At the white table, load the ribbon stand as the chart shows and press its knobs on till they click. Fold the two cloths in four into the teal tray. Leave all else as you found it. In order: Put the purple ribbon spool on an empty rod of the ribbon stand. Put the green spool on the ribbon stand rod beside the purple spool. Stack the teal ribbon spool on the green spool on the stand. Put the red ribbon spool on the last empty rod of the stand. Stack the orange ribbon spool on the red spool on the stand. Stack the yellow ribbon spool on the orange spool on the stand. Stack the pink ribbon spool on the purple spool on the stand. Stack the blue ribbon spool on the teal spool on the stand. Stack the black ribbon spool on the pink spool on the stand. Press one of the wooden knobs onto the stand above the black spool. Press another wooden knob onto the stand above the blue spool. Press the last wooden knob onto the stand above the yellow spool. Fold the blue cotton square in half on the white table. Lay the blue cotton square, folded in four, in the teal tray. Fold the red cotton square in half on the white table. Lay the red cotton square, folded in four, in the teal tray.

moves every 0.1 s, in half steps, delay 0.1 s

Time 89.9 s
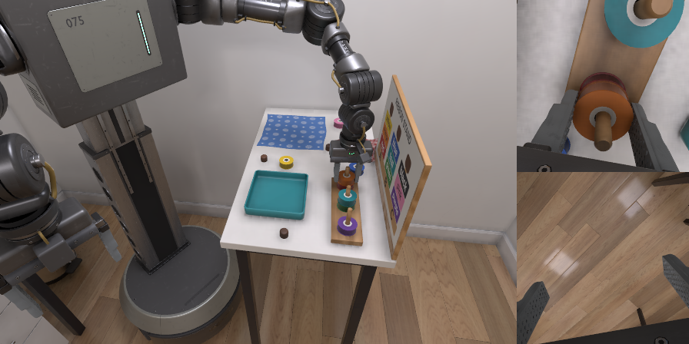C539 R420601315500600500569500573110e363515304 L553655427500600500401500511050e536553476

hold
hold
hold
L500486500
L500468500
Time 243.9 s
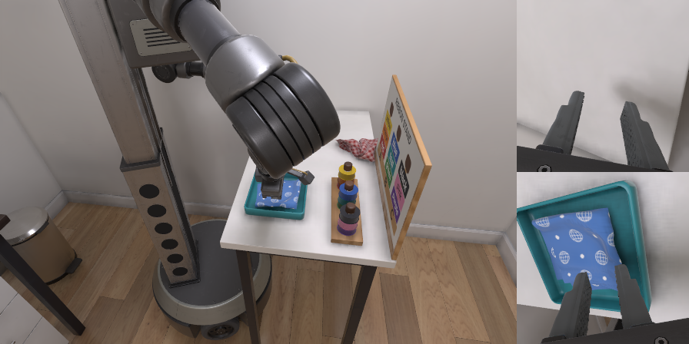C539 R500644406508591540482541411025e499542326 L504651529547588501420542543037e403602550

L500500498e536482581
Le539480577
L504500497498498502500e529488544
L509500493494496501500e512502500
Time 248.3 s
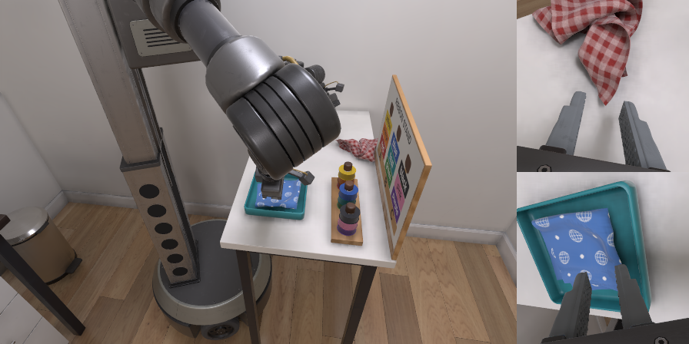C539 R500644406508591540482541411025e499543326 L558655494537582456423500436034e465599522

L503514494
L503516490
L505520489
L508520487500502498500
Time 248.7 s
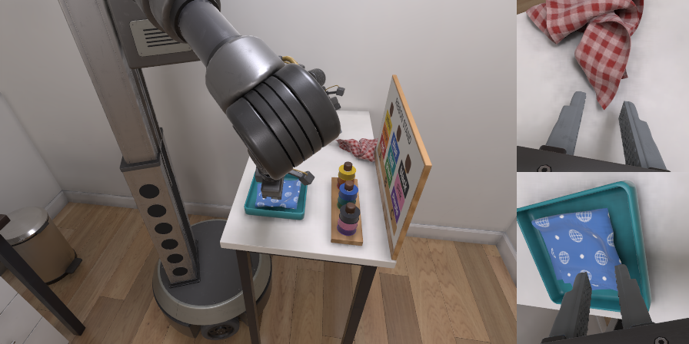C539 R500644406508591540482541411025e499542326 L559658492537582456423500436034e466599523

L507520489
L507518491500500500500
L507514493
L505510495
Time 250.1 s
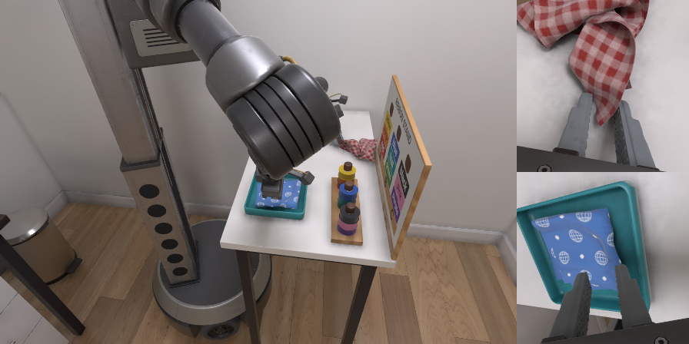C539 R500644406508591540482541411025e499543326 L561663489537582456423500436022e470597523

L500500500500500500497
hold
hold
hold
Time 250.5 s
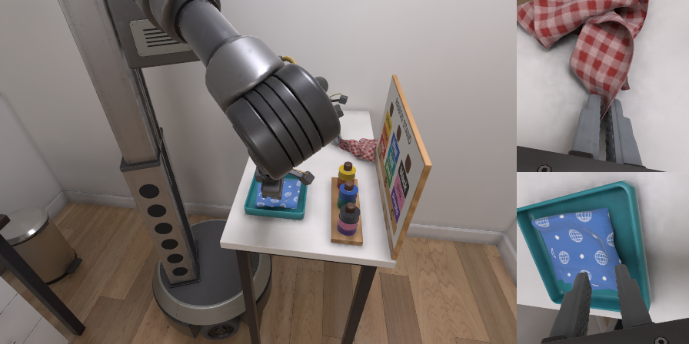C539 R500644406508591540482541411025e499543326 L561663489537582456423500436008e470597523

L498500502500500500495
hold
L500500500
hold
hold
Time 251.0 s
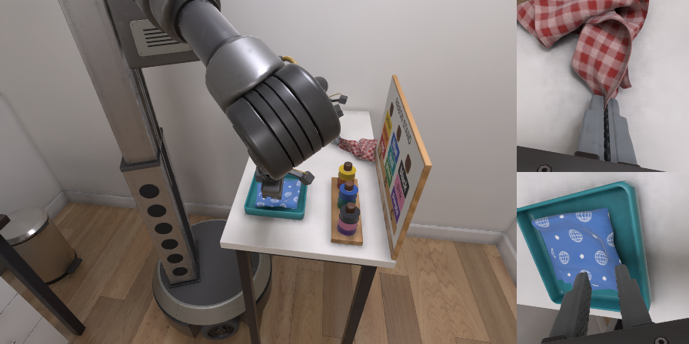C539 R500644406508591540482541411025e499543326 L561663489537582456423500436002e469597523

hold
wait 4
R503498504502496496500 L496496503502502496500
R507496509505494495500 L489490507505506493500
R510492515507490491500 L483484510507508489500
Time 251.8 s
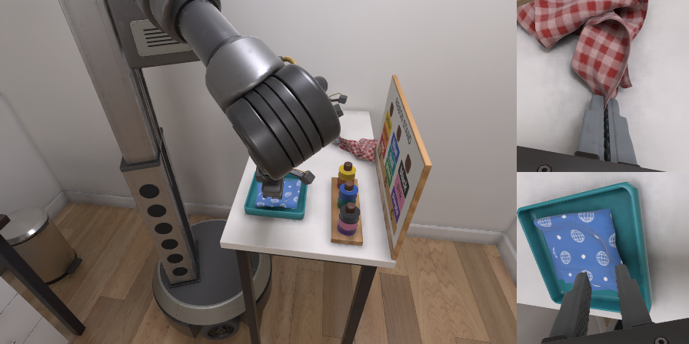C539 R500644407508591542484542411025e498543326 L561663490537582457422502437002e469597523

R514490520510486487504 L478478513510510487500
R519486525512482481500 L472474517512514483500
R521484529517478480506 L467468520517516480500
R522484531517476478500 L467464520517518476500
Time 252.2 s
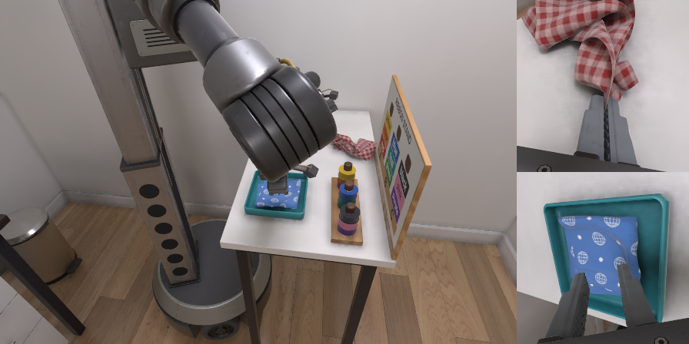C539 R504642411513586550499550413031e497543326 L556658493543581460418516445002e461601525

R522484531517476478500e504502502 L467464520517516476500
R522484533517478478500 L468464518517516476500
R524482533517478480504 L472460517515516478500
R522482531517478480500 L480450512513514475500
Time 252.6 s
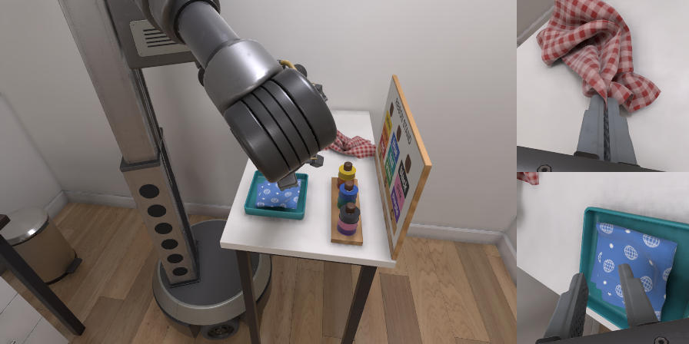C539 R508638418516577562522559422035e498544326 L548650497552578464417537458002e448605530

R522484531517478478500 L489442507511510473500
R522484531517480476500 L496438503511508473500
R523484529515482474500 L500436500509506473500
R523484529512488469500 L504436499507504475500
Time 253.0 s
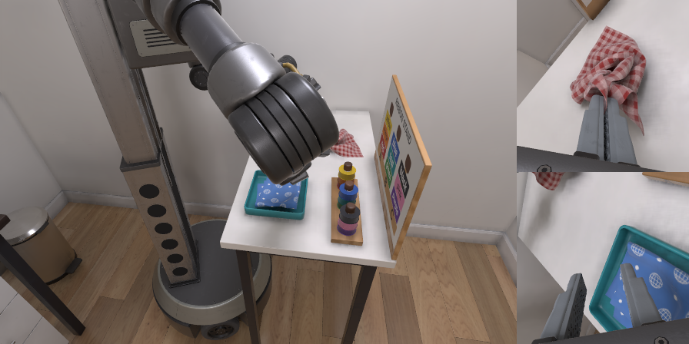C539 R513635424517566573544562434035e499545327 L546638498563570466423555469002e439607534

R525484529510492467500 L504436499507504475500
R525484529510496467500 L506436499507502477500
R525484527510496465500 L510434499506500481500
R523486527510496465500 L512436498506498485500e504498500
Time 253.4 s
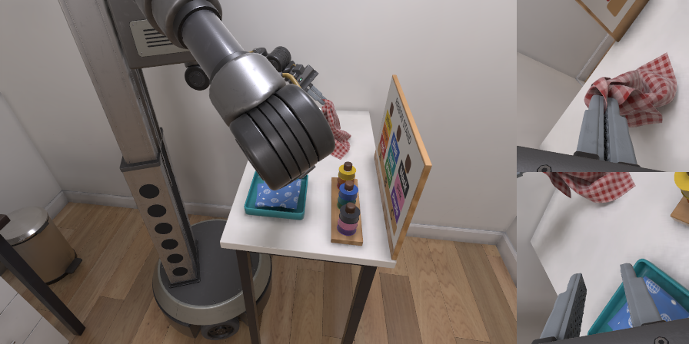C539 R519631431527555579561554442035e498550329 L547624498574560468433569473002e435607535

R523486527510496465500 L515438496504498484500e508498497
R523486527510498467500 L517440496504496486500e509500489
R523484529510498467500 L519438496503494488500
R523484527508496465500e505528523 L518438498503494488500
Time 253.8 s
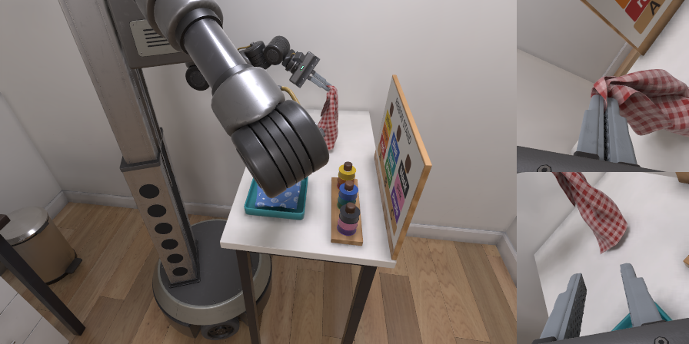C539 R524628436537541583575540447035e498556332 L551611497580553472441576474002e436607534

R521484527510496465500e507528525 L519440496503494490500
R521484527510496465500 L519440496503494490500
R521484527508496467500 L518440498503494488500
R523482527510498465500 L517436496503494488500
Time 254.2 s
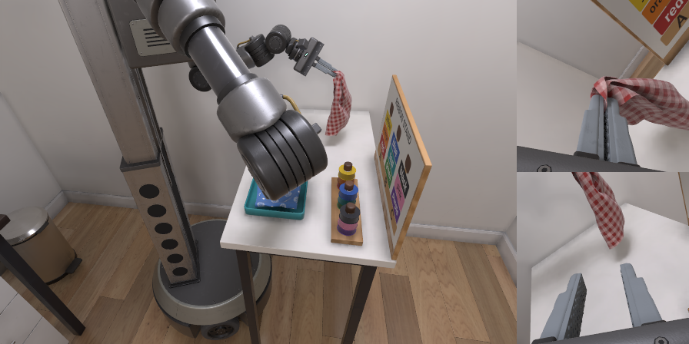C539 R528625442543525587585523452035e499562337 L555598496585547476448581474002e441606530

R521482527510498467500 L517440496503494490500
R515486522508498471500 L514448498501494490500
R514488520507498475500 L512456498501496492500
R510492515506498483500 L510466499501496494500
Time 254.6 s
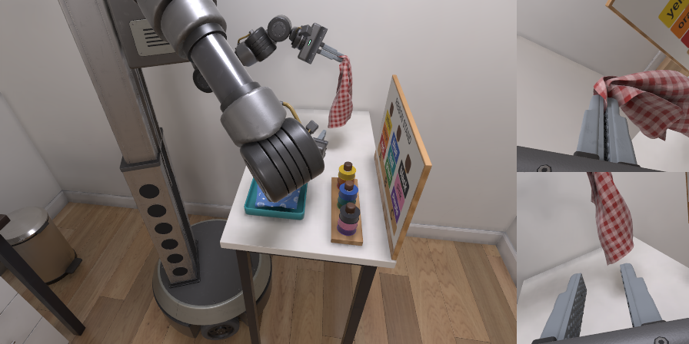C539 R532622447545509589589506454035e499568343 L558586495589541480455585473002e446605524

R507494511503498488500 L506476501502498496500
R503496506 L504488500502498496500
R502500502500500498500
L500500500
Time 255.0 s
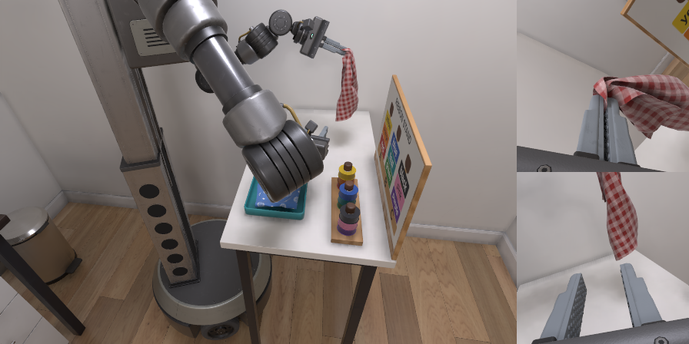C539 R534621449544504590590500456035e499571345 L559582495590539482458587474002e449604521

hold
hold
hold
hold
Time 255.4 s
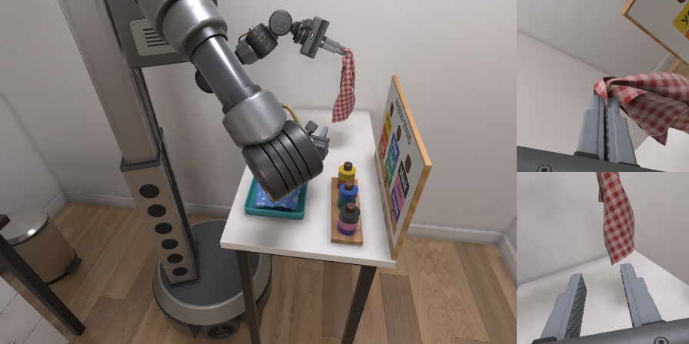C539 R534621449544504590590500456035e499571346 L559582495590539482458587474002e449604520

hold
hold
hold
hold
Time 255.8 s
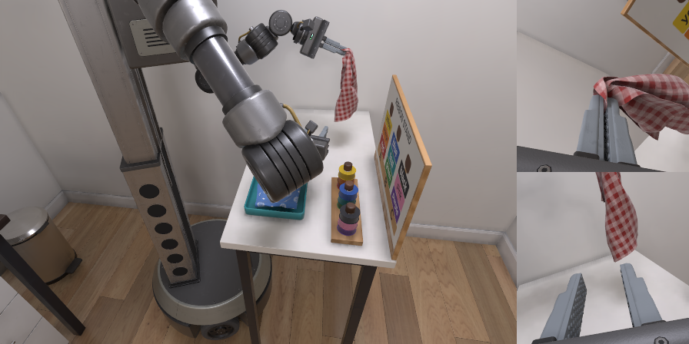C539 R534621449544504590590500456035e499571346 L559582495590539482458587474002e449604520

hold
hold
hold
hold
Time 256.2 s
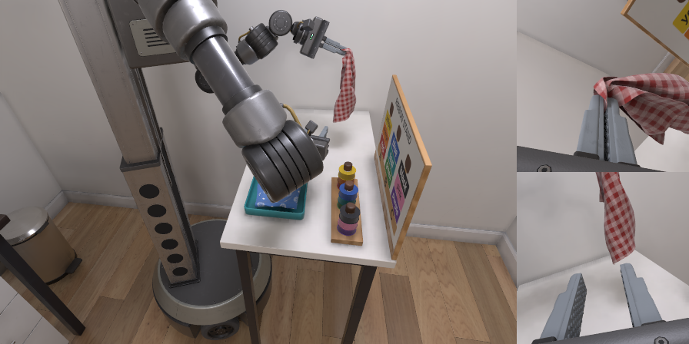C539 R534621449544504590590500456035e499571346 L559582495590539482458587474002e449604520

hold
hold
hold
hold
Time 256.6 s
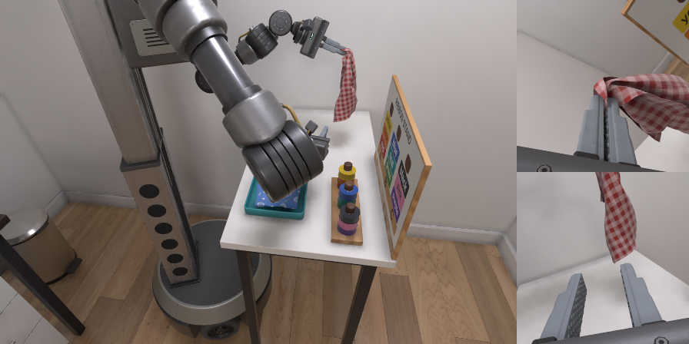C539 R534621449544504590590500456035e499571346 L559582495590539482458587474002e449604520

hold
hold
hold
hold
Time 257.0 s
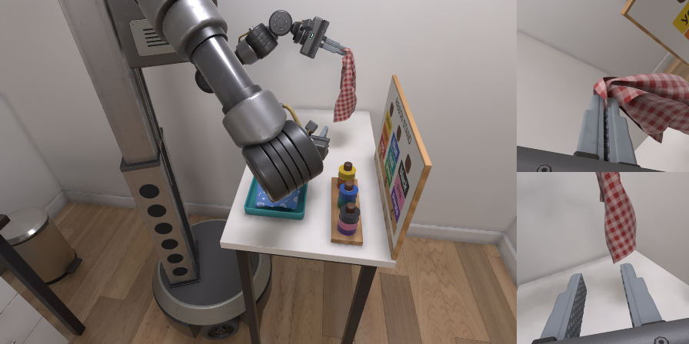C539 R534621449544504590590500456035e499571346 L559582495590539482458587474002e449604520

hold
hold
R507500507496498500507
R516500514494498501518
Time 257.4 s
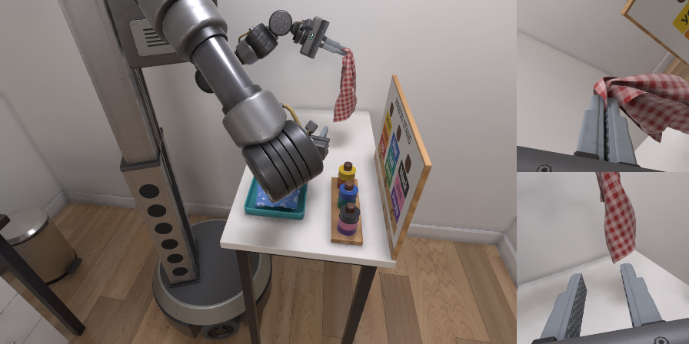C539 R534621449544504590590500456035e499571346 L559582495590539482458587474002e449604520

R527498526489498505500
R536500533485496506534
R547500542481494508500
R553500547481494510520
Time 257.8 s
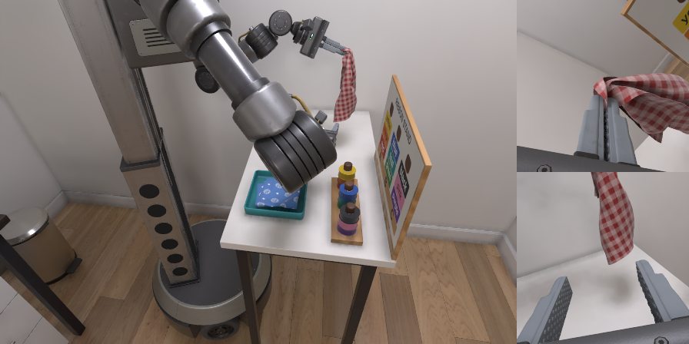C539 R540621455542513590591499458068e505568347 L559582495590539482458587474002e449604520

R556500551479494509500e562468538
R554506553479494509504
R549512561481496508500
R540518564485498506500
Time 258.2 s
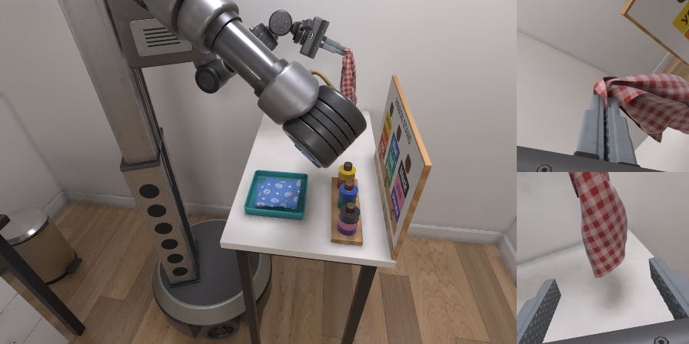C539 R552622466536529589592500462086e516562355 L559582495590539482458587474002e449604520

R534522565487498504500
R530524564489498505500
R527524558492498503500
R522520549494500503500
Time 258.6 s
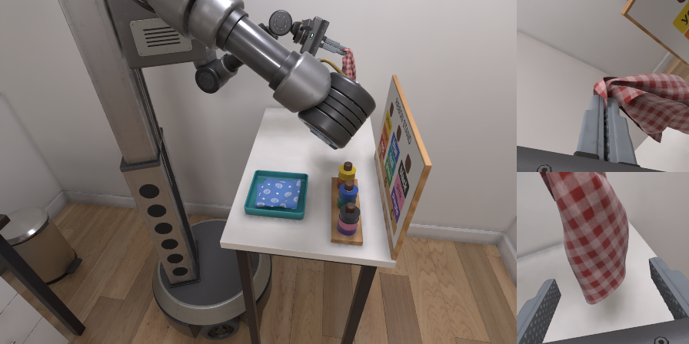C539 R559626480534537586593500463086e524563368 L559582495590539482458587474002e449604520

R516514534494500501500
R511508524
R504504513
hold
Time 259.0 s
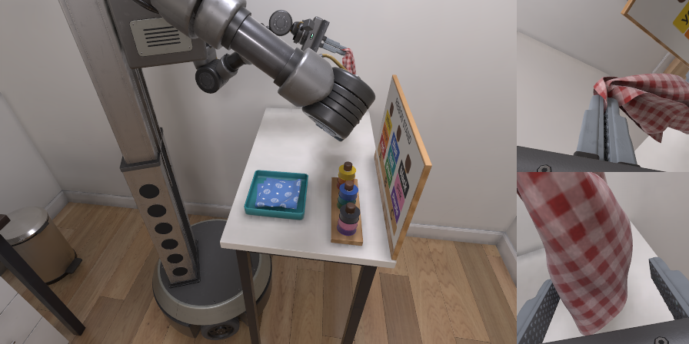C539 R563629486533540585593499464086e527564377 L559582495590539482458587474002e449604520

hold
R500500500500500502460
R500500500500500502460
R500498500500500500460
hold
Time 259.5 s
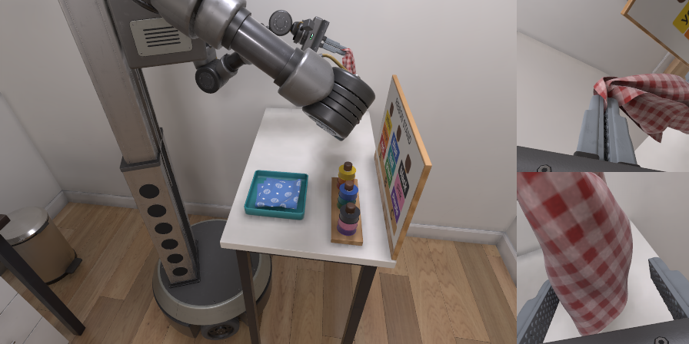C539 R563629487533541585593500464078e527564378 L559582495590539482458587474002e449604520

R500500500500500500460
R500500500500500500460
R500500502500500500490
R500500500500500500490
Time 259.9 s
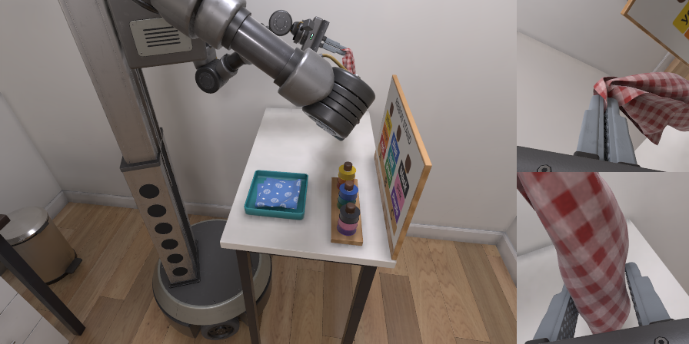C539 R563629487533541585593500464035e527564378 L559582495590539482458587474002e449604520

R498500500500500500490
R498500500500500500490
R500500500500500500491
R500500500500500500495
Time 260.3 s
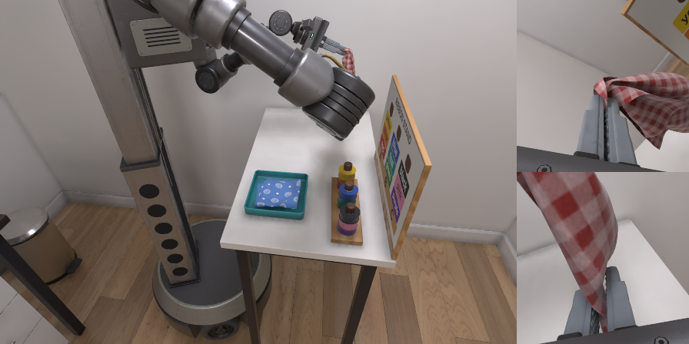C539 R563629487533541585593500464008e527564378 L559582495590539482458587474002e449604520

hold
hold
hold
hold
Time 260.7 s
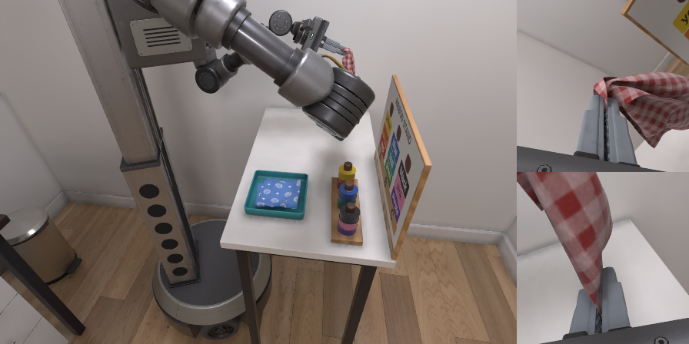C539 R563629487533541585593500464002e527564378 L559582495590539482458587474002e449604520

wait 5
R500500500
R500504500
R500508500
R500510498
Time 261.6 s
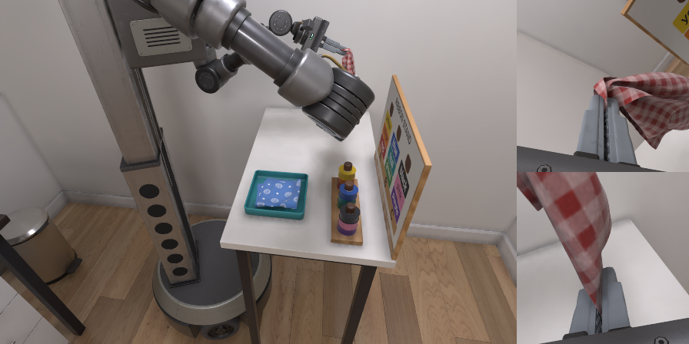C539 R563630487533541585593500464002e527564378 L559582495590539482458587474002e449604520

R502510498
R502512496
R502512498
R500512498
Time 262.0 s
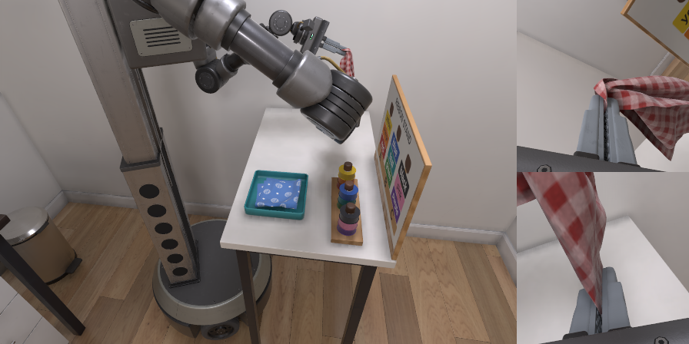C539 R563632486533541585593500464002e526566378 L559582495590539482458587474002e449604520

R500512498
R500510498
R502510498
R502512498
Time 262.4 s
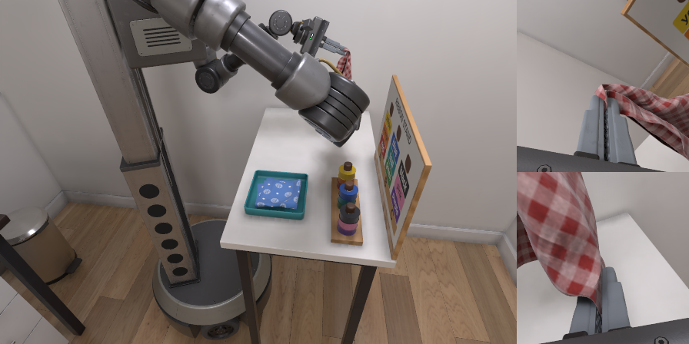C539 R563635486533541585593500464002e525567379 L559582495590539482458587474002e449604520

R500512498
R500510498
R500510498
R502512498
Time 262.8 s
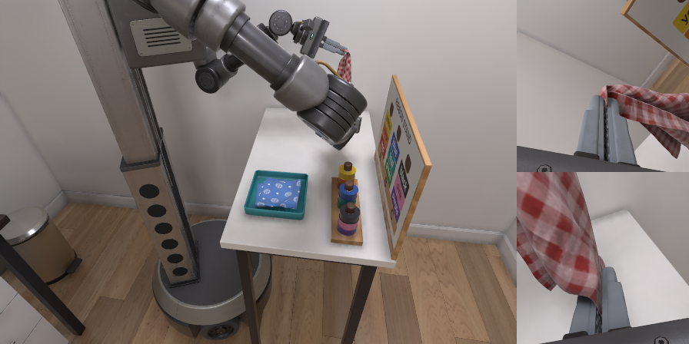C539 R564637485533541585593500464002e525568380 L559582495590539482458587474002e449604520

R502512498
R502510498
R500510498
R500512498
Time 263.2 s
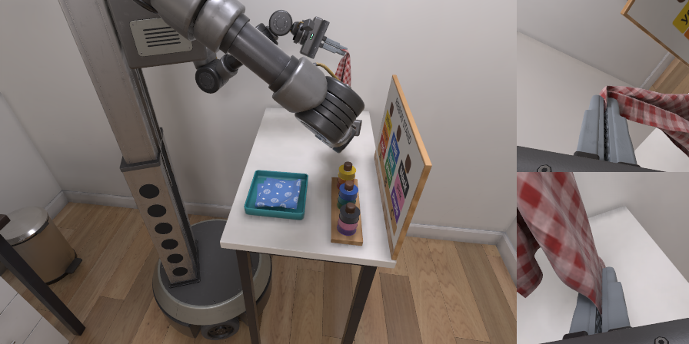C539 R564639485533541585593500464002e524570381 L559582495590539482457587474002e449604520

R500512498
R500512496
R500512498
R500510498
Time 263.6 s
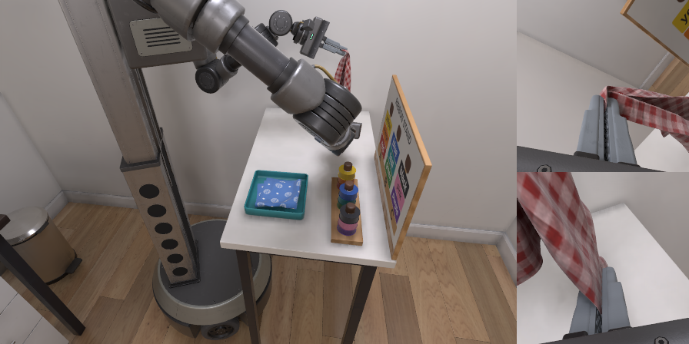C539 R564642484533540585593500464002e523571382 L559582495590539482457587474002e449604520

hold
hold
R500502500
hold
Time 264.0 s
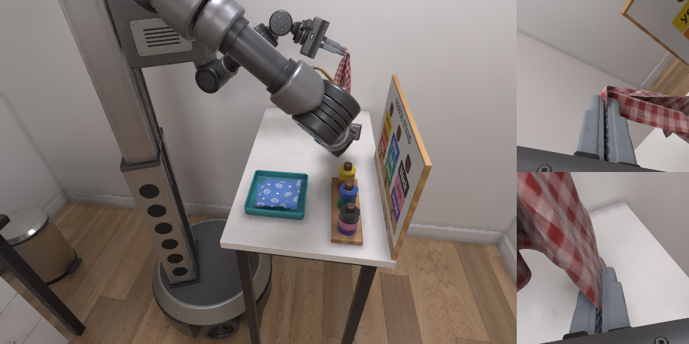C539 R564642484533540585593500464002e523572382 L559582495590539482457587474002e449604520

hold
hold
hold
hold
